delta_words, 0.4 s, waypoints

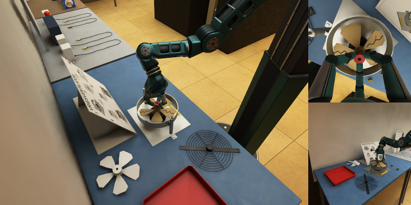R -10 608 580, 0 100 0, -60 0 80, 24, tips 0 -20 152, 18 10 153, -17 10 152. Base. Camera 717, -3 72 69, 100 4 0

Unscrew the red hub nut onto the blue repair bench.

R right 1 up 16 away 1 cw 7 close 15t500508496i490494496m509495496 B500500500
